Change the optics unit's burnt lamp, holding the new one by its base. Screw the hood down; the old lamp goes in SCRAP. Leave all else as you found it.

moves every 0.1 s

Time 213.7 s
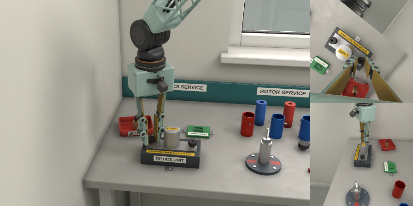C527 R496668519500600500407500462027e557505454

R500500500500468500500
R500500500500460500500
R500500500500459500500
R500500500500459500500
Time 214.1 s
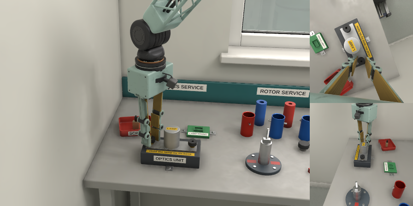C527 R496668519500600500443500418033e557505454

R500500500500459500500
R500500500500458500500
R500500500500458500500
R500500500500459500500
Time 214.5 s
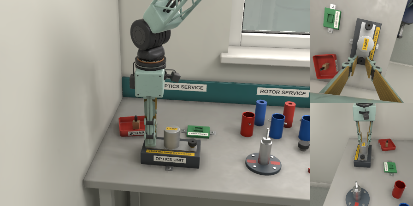C527 R496668519500600500500500400033e557505454

R500500500500459500500
R500500500500459500500
R500500500500459500500
R500500500500459500500
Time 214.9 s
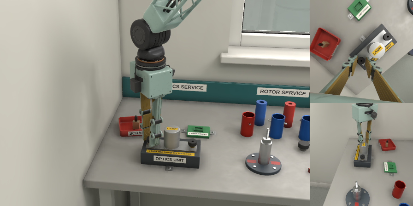C527 R496667519500600500557500418033e557505454

R500500500501459500500
R500500500501477500486
R500500500500509500500
R500500500500533500500
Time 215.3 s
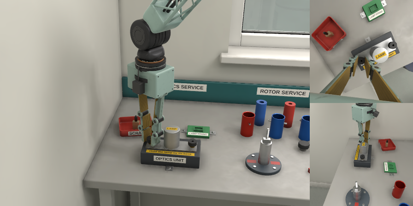C527 R496667519500600500568500427027e557505454

R500500500500542500500
R500500500500542500500
R500500500500542500500
R500500500500542500490
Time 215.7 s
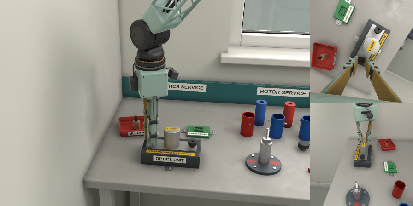C527 R496668519500600500513500401026e557505454

R500500500500541500500
R500500500500541500500
R500500500500541500500
R500500500500541500500
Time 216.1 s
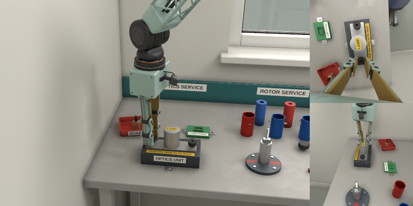C527 R496668519500600500461500408026e557505454

R500500500500541501500
R500500500500541501500
R500500500500542500500
R500500500499536500510
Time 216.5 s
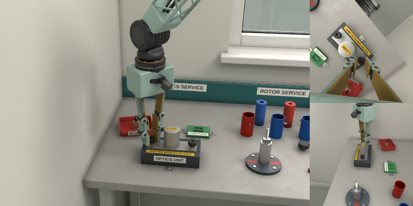C527 R496668519500600501416500447026e557505454

R500500500499508500507
R500500500500477500500
R500500500500461500500
R500500500500458500500
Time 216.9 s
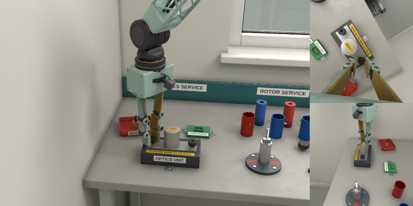C527 R496668519500600500431500428026e557505454

R500500500500458500500
R500500500500458500500
R500500500500459500500
R500500500500459500500
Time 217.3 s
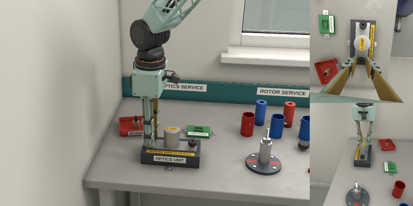C527 R496668519500600500484500401033e557505454

R500500500500459500500
R500500500500459500500
R500500500500458500500
R500500500500458500500
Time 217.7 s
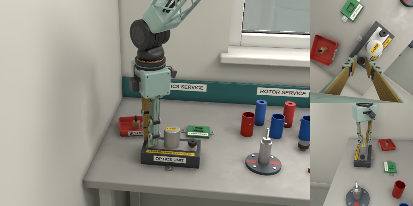C527 R496668519500600500544500410033e557505454

R500500500500459500500
R500500500500459500500
R500500500500477500486
R500500500500509500500
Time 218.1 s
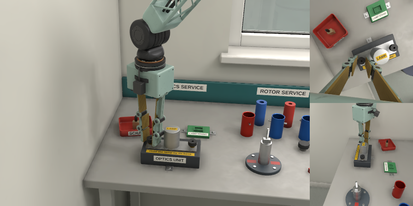C527 R496668519500600500577500436033e557506454

R500500500500533500500
R500500500500542500500
R500500500500542500500
R500500500500541500500
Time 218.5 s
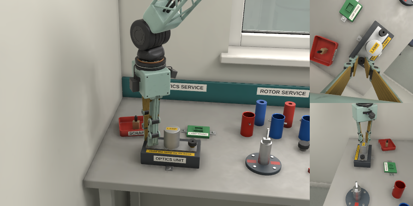C527 R496668519500600500535500406025e557505454

R500500500500541500491
R500500500500541500500
R500500500500541500500
R500500500500542500500
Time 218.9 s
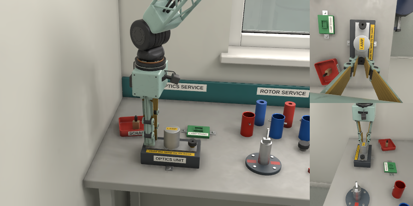C527 R496668519500600500468500405024e557505454

R500500500500542500500
R500500500500541500500
R500500500500541500500
R500500500500541500500
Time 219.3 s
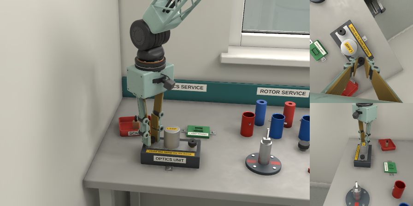C527 R496668519500600500420500440024e557505454

R500500500500538500500
R500500500500524500500
R500500500500509500500
hold
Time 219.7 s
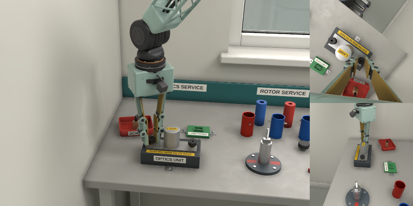C527 R496668519500600500406500466024e557505454

hold
R500500500500483500510
R500500500500466500508
R500500500500459500500
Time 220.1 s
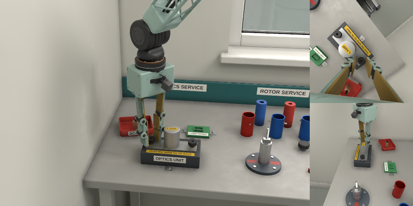C527 R496668519500600500421500439034e557505454

R500500500500459500500
R500500500500459500500
R500500500500459500500
R500500500500459500500
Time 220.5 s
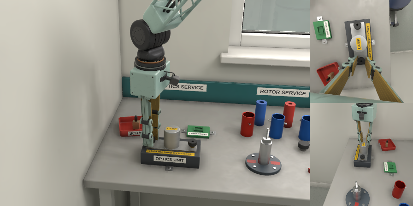C527 R496668519500600500470500405033e557505454

R500500500500458500500
R500500500500462500500
R500500500500473500500
R500500500500483500500
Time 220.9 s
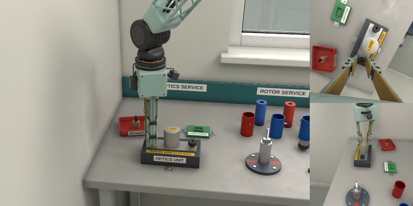C527 R496668519500600500514500401033e557505454

R500500500500486500500
R500500500500487500500
R500500500500487500500
R500500500500486500500
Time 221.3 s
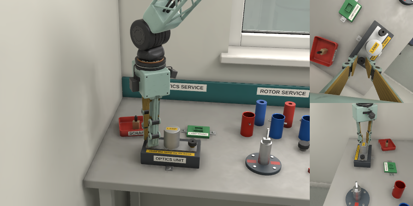C527 R496668519500600500536500407033e557505454

R500500500500486500500
R500500500500486500500
R500500500500479500500
R500500500500468500500
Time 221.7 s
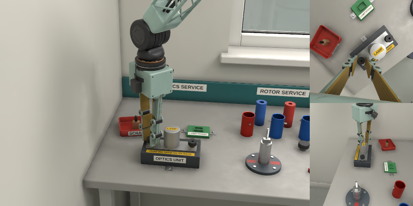C527 R496668519500600500561500421033e557506454

R500500500500463500486
R500500500500486500500
R500500500500518500500
R500500500500537500500
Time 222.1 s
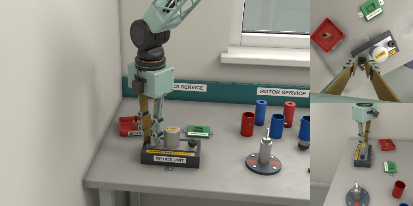C527 R496668519500600500564500423027e557506454

R500500500500542500500
R500500500500542500500
R500500500500540500500
R500500500500530500490
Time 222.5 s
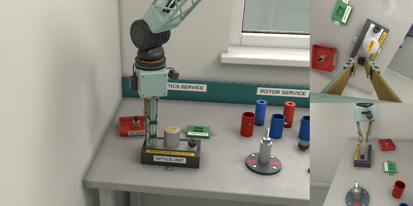C527 R496668519500600500511500401026e557505454

R500500500500520500500
R500500500500515500500
R500500500500514500500
R500500500500513500500
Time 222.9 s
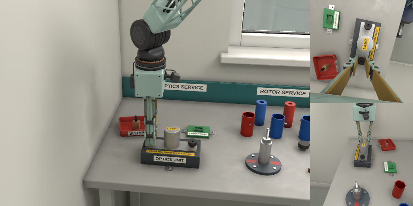C527 R496668519500600500488500401026e557505454

R500500500500513500500
R500500500500514500500
R500500500500514500500
R500500500500519500500
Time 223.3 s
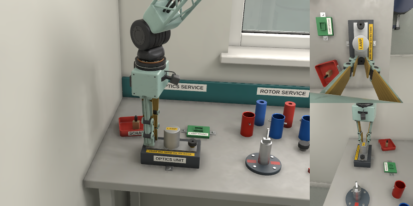C527 R496668519500600500468500405026e557505454

R500500500500529500500
R500500500500538500500
R500500500500492500500
hold
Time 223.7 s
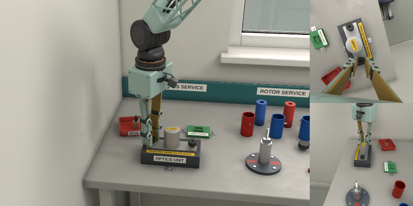C527 R496668519500600500451500413026e557505454

hold
hold
hold
R500500500500507500500
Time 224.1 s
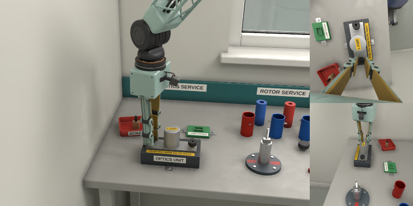C527 R496668519500600500459500409025e557505454

R500500500500512500500
R500500500500515500500
R500500500500496500500
hold
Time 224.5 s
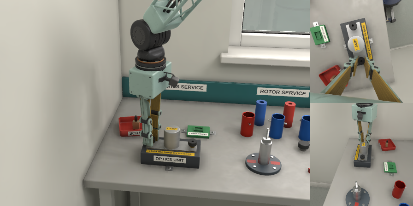C527 R496668519500600500452500412025e557505454

hold
hold
hold
R500500500500500500511
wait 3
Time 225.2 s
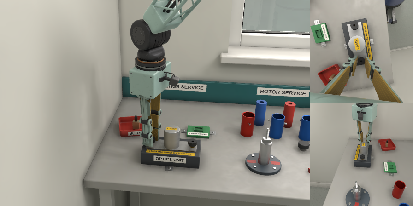C527 R496668519500600500455500411030e557505454

hold
hold
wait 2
R500486500
R500472500
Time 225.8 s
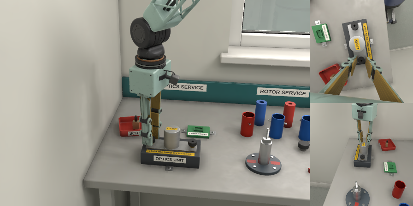C527 R496664519500600500455500411036e558505453

R500458500
R500454500500500500540
R500452500500500499540
R500453500500500499540
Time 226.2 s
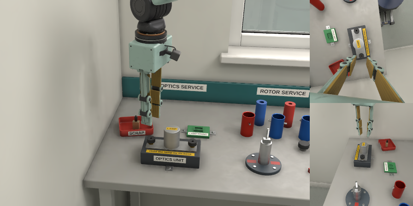C527 R496645519499600501455501411050e562494448

R500463500499500499537
R500473500
R500485501
R500496500
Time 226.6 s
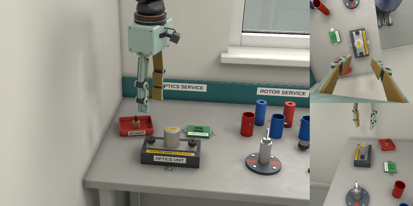C527 R496635519500600500455500411080e565489445

R500501500
hold
hold
hold
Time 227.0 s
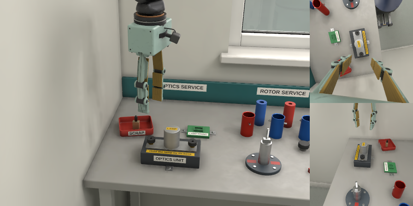C527 R496635519500600500455500411080e565489445

hold
hold
hold
hold
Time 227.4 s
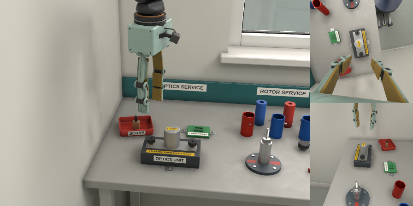C527 R496635519500600500455500411080e565489445

hold
hold
hold
hold
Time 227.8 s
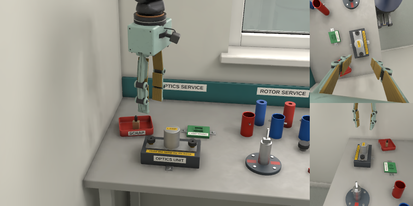C527 R496635519500600500455500411080e565489445

done
